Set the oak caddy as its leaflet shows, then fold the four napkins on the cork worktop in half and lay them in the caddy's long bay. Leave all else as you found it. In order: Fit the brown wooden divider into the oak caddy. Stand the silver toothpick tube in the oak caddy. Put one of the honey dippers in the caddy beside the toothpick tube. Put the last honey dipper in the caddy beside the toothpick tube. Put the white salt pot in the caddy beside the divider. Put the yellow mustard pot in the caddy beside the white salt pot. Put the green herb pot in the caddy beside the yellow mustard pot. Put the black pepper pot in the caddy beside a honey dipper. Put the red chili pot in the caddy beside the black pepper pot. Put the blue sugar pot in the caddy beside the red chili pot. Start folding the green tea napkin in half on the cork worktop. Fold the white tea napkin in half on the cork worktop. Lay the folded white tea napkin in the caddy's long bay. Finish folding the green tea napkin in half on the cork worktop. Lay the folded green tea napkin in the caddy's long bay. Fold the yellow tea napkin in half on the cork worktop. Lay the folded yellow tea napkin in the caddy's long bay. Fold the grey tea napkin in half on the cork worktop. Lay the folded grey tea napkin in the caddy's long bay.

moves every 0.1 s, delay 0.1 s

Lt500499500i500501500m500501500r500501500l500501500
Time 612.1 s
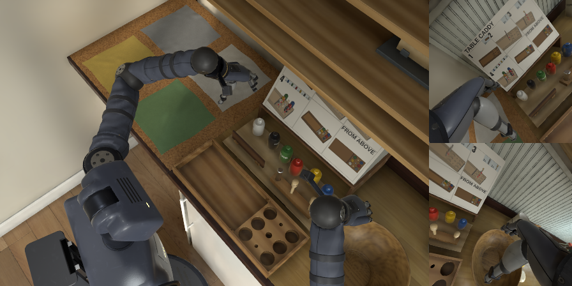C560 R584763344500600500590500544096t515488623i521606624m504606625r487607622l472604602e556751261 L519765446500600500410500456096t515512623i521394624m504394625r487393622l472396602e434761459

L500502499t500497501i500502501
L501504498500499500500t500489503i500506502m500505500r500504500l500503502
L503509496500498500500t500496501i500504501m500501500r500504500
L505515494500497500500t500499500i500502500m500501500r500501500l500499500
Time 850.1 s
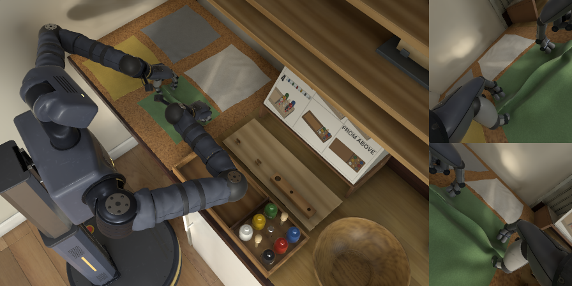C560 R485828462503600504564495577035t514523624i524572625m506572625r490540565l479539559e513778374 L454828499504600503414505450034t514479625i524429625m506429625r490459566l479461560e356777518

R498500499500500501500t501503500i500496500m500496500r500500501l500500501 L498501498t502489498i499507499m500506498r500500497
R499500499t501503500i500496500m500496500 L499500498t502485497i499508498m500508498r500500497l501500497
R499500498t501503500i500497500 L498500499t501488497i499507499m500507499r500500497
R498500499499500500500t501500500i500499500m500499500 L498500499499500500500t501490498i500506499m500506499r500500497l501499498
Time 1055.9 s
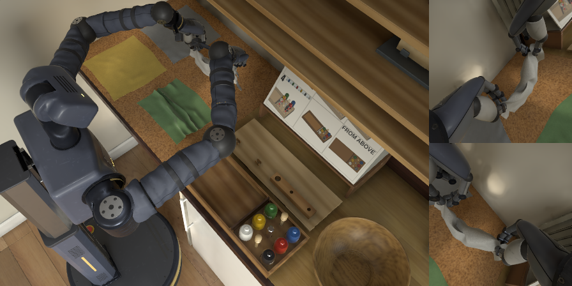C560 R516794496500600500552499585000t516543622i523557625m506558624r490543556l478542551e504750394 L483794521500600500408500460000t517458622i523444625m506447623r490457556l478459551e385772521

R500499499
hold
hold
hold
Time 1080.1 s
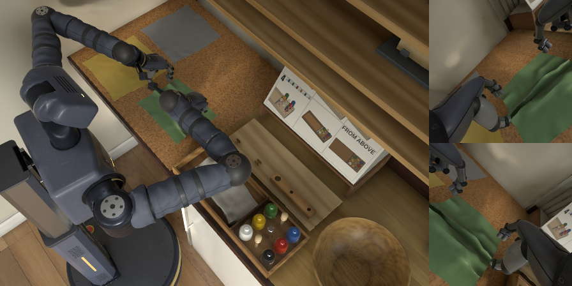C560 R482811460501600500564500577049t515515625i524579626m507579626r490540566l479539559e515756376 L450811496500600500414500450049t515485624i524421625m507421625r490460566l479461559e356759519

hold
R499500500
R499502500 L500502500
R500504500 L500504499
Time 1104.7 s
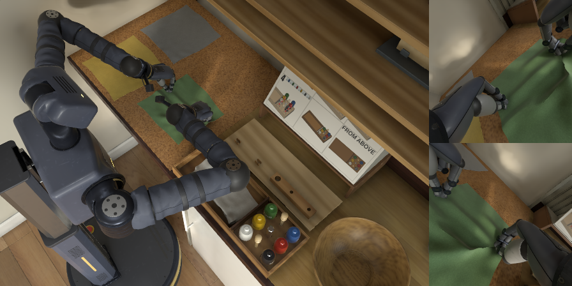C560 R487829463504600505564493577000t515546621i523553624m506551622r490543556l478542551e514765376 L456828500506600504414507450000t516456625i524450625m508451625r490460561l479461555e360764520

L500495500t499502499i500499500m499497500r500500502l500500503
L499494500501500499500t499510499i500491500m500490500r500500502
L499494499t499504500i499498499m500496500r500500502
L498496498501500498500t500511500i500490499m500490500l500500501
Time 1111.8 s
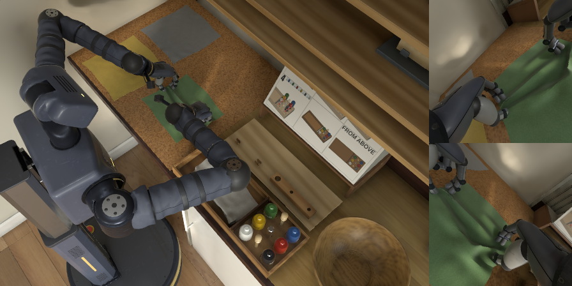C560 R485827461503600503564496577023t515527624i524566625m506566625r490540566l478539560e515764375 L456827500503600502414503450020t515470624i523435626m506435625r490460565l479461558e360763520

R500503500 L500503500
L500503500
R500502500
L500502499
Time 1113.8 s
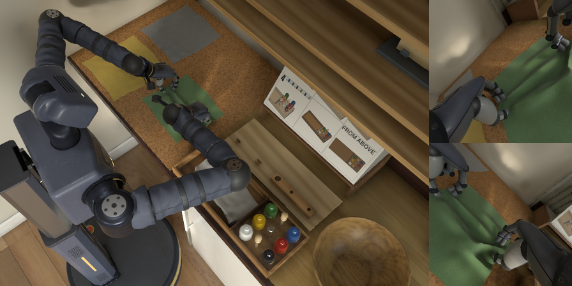C560 R483826459503600503564496577023t515528624i524566625m506566625r490540566l478539560e515763375 L456828500503600502414503450021t515471625i523435626m506435625r490460566l478461559e361763520

R500503500
R500503500 Lt500502500
R500504500
R500504500
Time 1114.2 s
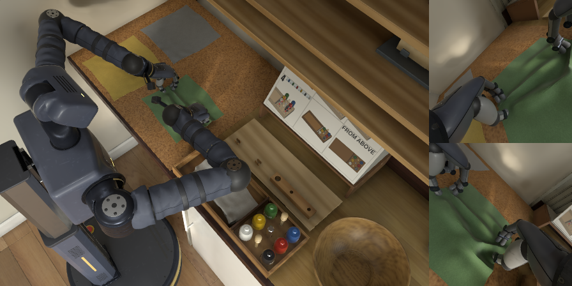C560 R483827459502600503564496577023t515528624i524566625m506566625r490540566l478539560e515764375 L456828500503600502414503450021t515471624i523435626m506435625r490460566l478461559e361763520

R500503500
R500503500
hold
R500502500
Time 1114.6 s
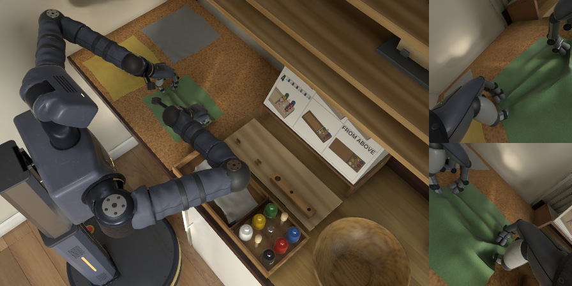C560 R483828459502600503564496577023t515528624i524566625m506566625r490540566l478539560e515765375 L456828500503600502414503450020t515471624i523435626m506435625r490460566l478461559e361763520

hold
Rt501499500
hold
Rt501502500i500498500m500498500 Lt500500501i500502500m500502500
Rt501506499i500497499m500497499l501500499 Lt500494499i500504499m500503499r500499499
Rt502514496i499494498m499494497r500500497l501500497 Lt501486496i499508498m500507498r500500497l501500497
Rt502520494i499491497m499491496 Lt502482494i499509497m500508497
Rt501515496m500493498r500500497l501500497 Lt501490497i499505499m500505499r500500497
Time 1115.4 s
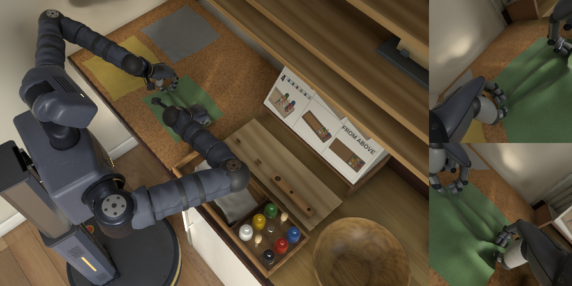C560 R483829459502600503564496577004t516540621i523559623m506560623r490540563l479539557e515765375 L456829500503600502414503450002t516459621i523443624m506442623r490460564l479461557e361763520

Rt500507498i499496499r500500497l501500498 Lt500499500i500501500m500501500r500500497l501500497
Rt500505499i499496500m500497500l500500498 Lt500500501i500502500m500501500r500500497
Rr500500497l500500498 Lt499511504i501495502m500496502r500500502l500500502
Rt501506498i500495499m500496499r500500497l500500498 Lt499507503i501497502m500498502r500500505l499500505
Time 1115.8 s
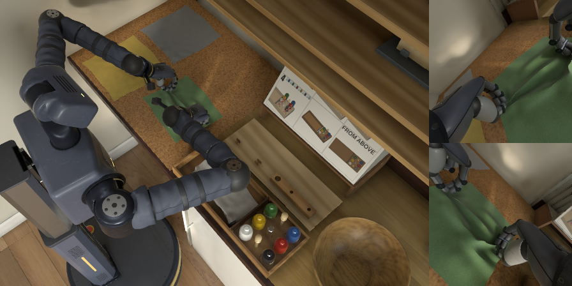C560 R483829459503600503564496577000t516544620i522557624m506556622r490540561l479539555e515765375 L456828500503600502414503450000t516457621i523444624m506444623r491460561l479461555e361763520

Rt501508497i500494498m500495499l500501498 Lt500498500i500501500m500502500r499499503l500500503
Ri499493498r500501498l500501498 Lt501485495i499506498m500507498r500499498l500499498
R501500501t501509497 L501501501t502483494i499508497m499509497r500500497
R502500502i499493498m500495498r500501499l500501499 L502500501500500499500r500500497
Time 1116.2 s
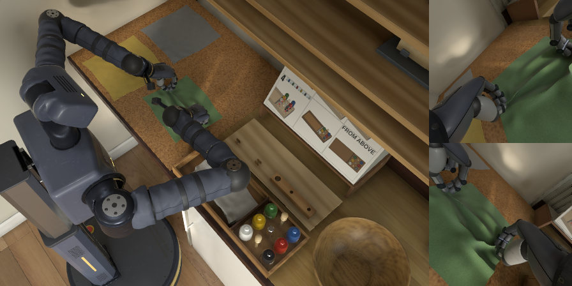C560 R483829459503600503564496577000t516544621i523556624m506554623r490540558l479540552e515765375 L456829501503600502414503450000t516454621i523446624m506447623r490460563l479460556e361763520

R502500502t501510496r500501499l500501499 L502500501i499506498r500500497l501499498
R502500502501500499500i499492498 L502500501501500499500t501491496i499506498m500504498l501499498
R502500502t501511496m499495498r499501499l500501499 L503500501t499505503i501501501m501500502r500500505l500501504
Rr499501499 Lt499504503
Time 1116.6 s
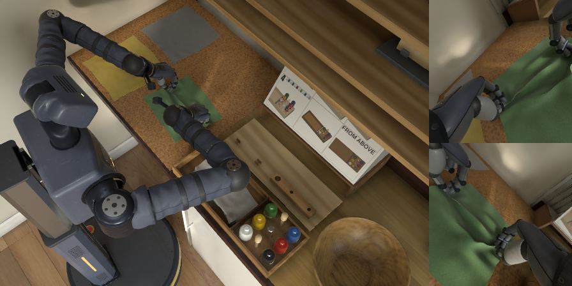C560 R484829460503600504564495577000t516544622i523555625m506554623r490541557l478541551e514765376 L457829501504600502414505450000t515455622i523446624m506448624r490460561l479460555e361763520

R502500501501500499500i499492497m499494498 L502500501500500499500i500502501m501502502
R502500502t501512495r500502499 L502501501501500499500t500499502i500503501m500504501
R502501502i498492497 L502501501t500498501i500504500m500504500
R502501502t501513495i498492497m500494497r500501500 L502502501t500496500i500506499m500504500
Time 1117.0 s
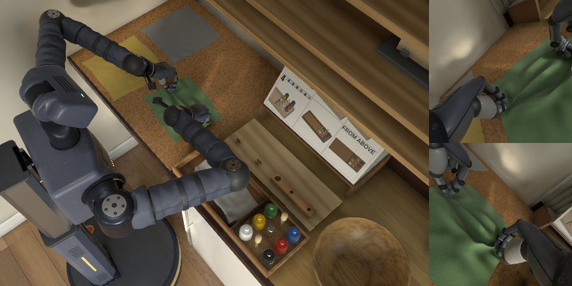C560 R485829461504600505564494577000t516544622i524555625m506553624r490543556l478542551e514765376 L458828501505600503414506450000t515458625i524448626m506450626r490460566l479461559e361763521

Lt500494497i499505498m500504498
R501500501 Lt501486494i497507497m499507496r500500498l500500498
L500503500500500499500t502478491i496510496m498510494r500500497l501500497
Ri498492497 L500502500t502478491
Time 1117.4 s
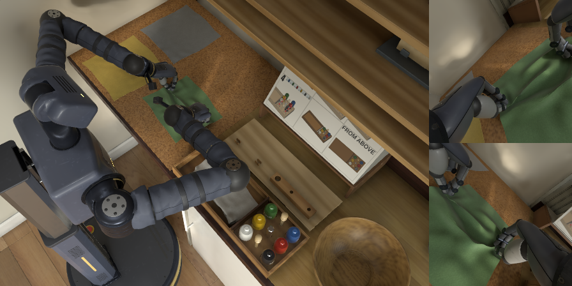C560 R485829461504600505564494577000t516544622i524555625m506553624r490543556l478542551e514765376 L458828502506600503414507450000t515456624i524450625m505452625r490460564l479461558e361764521

L500501501500500500500m500509495r500500497l501499497
Rm499494497 L501501501r500500497
Lt502483493l500500498
Lr500500497l500500498
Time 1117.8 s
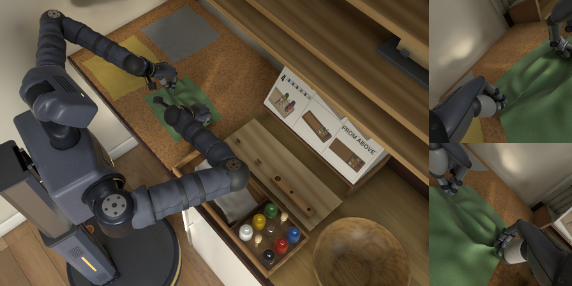C560 R485829461504600505564494577000t516544622i524555625m506553624r490543556l478542551e514765376 L458828502506600503414507450000t515452623i524450626m504455623r490460561l479460555e361764521

Ll500500498
Lr500499497l500499498
Ll500499498
hold
Lr499499499l500499499
hold
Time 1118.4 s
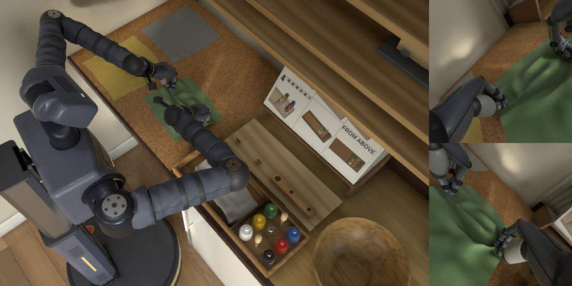C560 R485829461504600505564494577000t516544622i524555625m505553624r490543556l478542551e514765376 L458828502506600503414507450000t515452623i524450626m504456623r490458557l478458551e361764521

Lt503484493
L500499500t502490495i497507497m502502498r500500502l500500501
L500498500t501500499i499501499m502495501r500501506l501501503
L500496500501500499500t500510501i501492501m501488502r500501505l501502507
L500494500t499508501i499498499m501491502
R500500500501500499500 L500493499501500498500t499512501i500495499m501488502r500500502
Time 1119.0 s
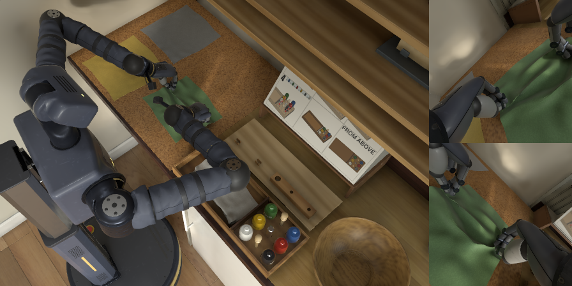C560 R485829461504600505564494577000t516544622i524554625m505553624r490543556l478542551e514765376 L458827502507600504414508450000t517454623i525444626m505451623r490459562l479460556e361763520

L499494499t499507501i499499499m501495501r500500502l500500502
R500501500500500500500 L499495499501500499500t499507500i500495500m500494500r500500502
L499495500501500499500r500500502
L498496499501500498500t500505500i500495500m500496500r500500502
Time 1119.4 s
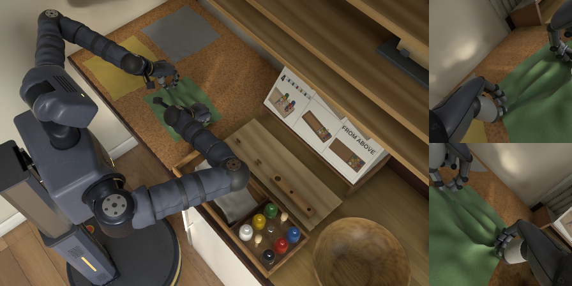C560 R485829462505600505564493577000t516544622i524554625m505553624r490543556l478542551e514765376 L458825501509599506414510450009t515465624i524441625m506441625r490459564l479461559e360763520

L497498498t500504500i500496500m500496500
L497499498500500498500
L498499499501500498500t500504500i500496500m500496500
L497499499
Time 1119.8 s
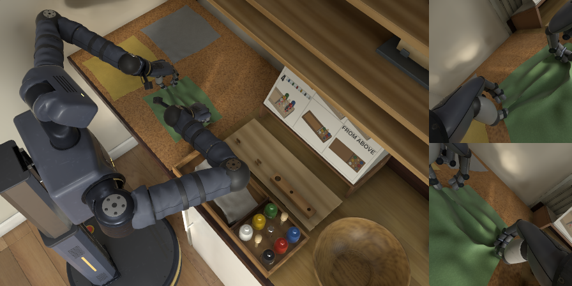C560 R485829462505600505564493577000t516544622i524554625m505553624r490543556l478542551e514765376 L457824501512599506414513450018t515470624i524437625m506436625r490460566l479460559e357763520

L497498498501500499500t500504500i500496500m500497500
L497498498501500498500
L498499498501500498500t500502500i500498500m500498500
L498499499
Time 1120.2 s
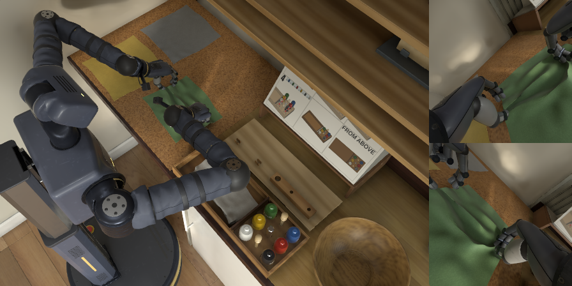C560 R485829462505600505564493577000t516544622i524554625m505553624r490543556l478542551e514765376 L456823500514599508415516451026t515474624i524433625m506433625r490460566l479460559e356763519

hold
L499500499
L500500499500500499500
L500500500
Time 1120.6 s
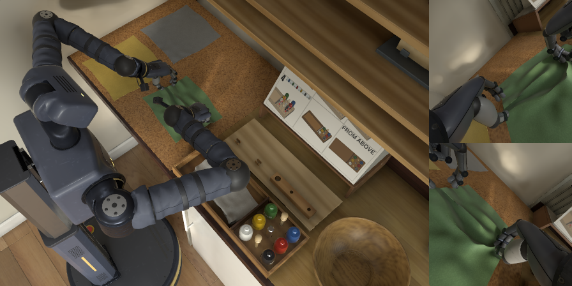C560 R485829462505600505564493577000t515544622i524554625m505553624r490543556l478542551e514765376 L455823500514599508415517451027t515474624i524432625m506432625r490459566l479460559e355763519

hold
hold
R500500500t501506497i499497498m501499499r500499502l500499501 L501500501500500501500
R500499500t500493501i500506500m501508501r500499503l501498505 L502500501t500501500i500499500m500499500
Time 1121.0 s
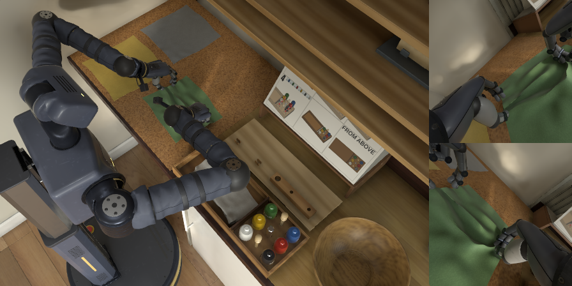C560 R485829462505600505564493577000t516544622i524555625m505553624r490543556l478542551e514765376 L455823500515599508415517451027t515474624i524432625m506432625r490459566l479460559e355763519

R500499500499500501500t500483502i500512501m501514502r500498508l500499505 L503499502500500501500
R501498500t499481502i500513501m500514502r500499505l501498507 L504498503499500501500
R501497500i500508501m500508501 L504498503499500501500
R500496500499500501500t499494501i500501500m501500500r500500502e500500500 L504499503499500502500t501501500m500499500
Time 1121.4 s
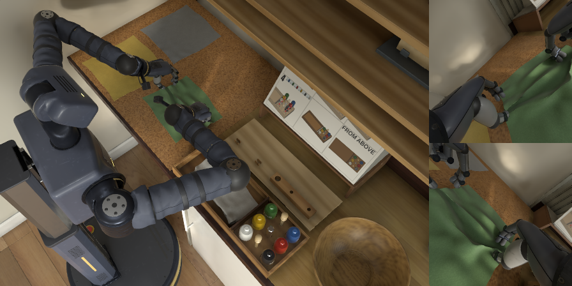C560 R485828462504600504564494577023t515529624i523567625m506567625r490541563l478539558e514765376 L456822501513599507415515450029t514475624i524431625m506431625r490460566l479460559e356763519

R500495500t500500501i500498500m500498500r500500502 L505499503e507495502
R501494500t500501500i501500500m500500499r500500502 L505498503499500501500
R503494501499500500500i500501500m500501500 L505498503499500501500
R504496501t500499500i500502500m500502500r500499501 L505499503499500502500
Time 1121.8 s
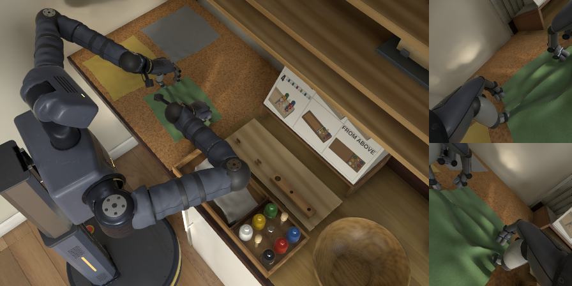C560 R486826462503600503564496577025t515527624i524567626m506567625r490541565l479539559e515764376 L459822503511599506414512450030t515476624i524431625m506430625r490460566l479460559e359762520

R505497502 L506500504
R507497503i500501500m500502500 L507500505500500501500
R509497503t500499500i500501500m500501500 L508500505499500501500
R509497503t500499500i500501500m500501500 L508500506499500502500
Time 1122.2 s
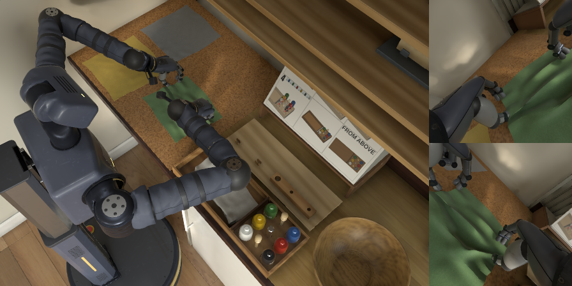C560 R488825463503600503564496577028t515525625i524568625m506569625r490540566l479539559e515763375 L461822504509599505414511450030t515476624i524431625m506430625r490460566l479460559e361761521

R508497503 L508501505
R508497503t500499500i500501500m500501500 L508501505499500501500
R509497503 L508500505499500501500
R509496503t500498500i500501500m500501500 L507500506499500502500
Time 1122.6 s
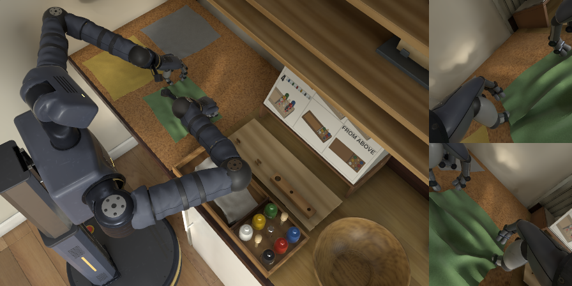C560 R492824464503600502564496577030t515524625i524569625m506569625r490540566l479539559e515762375 L464822507507600504414508450030t515476624i524431625m506430625r490460566l479460559e364761521

R508496503i500501500m500501500 L507500506
R508497503i500502500m500501500 L507500505499500501500
R508498504i500501500m500501500 L507501504
R507499503 L506502503500500501500
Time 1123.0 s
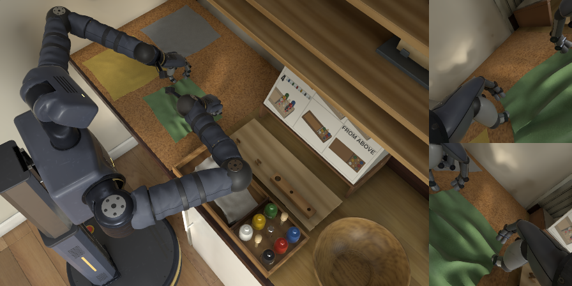C560 R496822466503600502564496577033t515523625i524571626m506571625r490540566l479539559e515761374 L468823509505600502414505450030t515476624i524431625m506430625r490459566l479460559e368761522

R504500502 L504502502
hold
hold
hold
hold
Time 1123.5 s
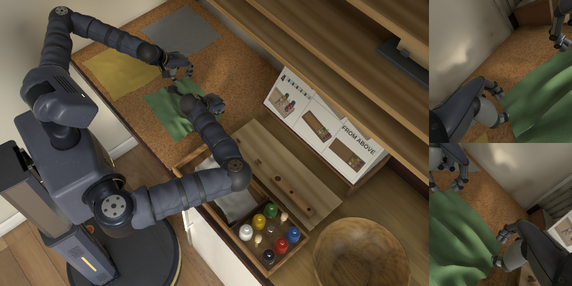C560 R497822466503600503564496577033t515523625i524571626m507571625r490540566l479539559e515761374 L469823510504600502414505450030t515476624i524431625m506430625r490459566l479460559e370761522

R502505501 L500504500
R503509502 L500507501
R503510502 L500509501
R503509502 L500508500
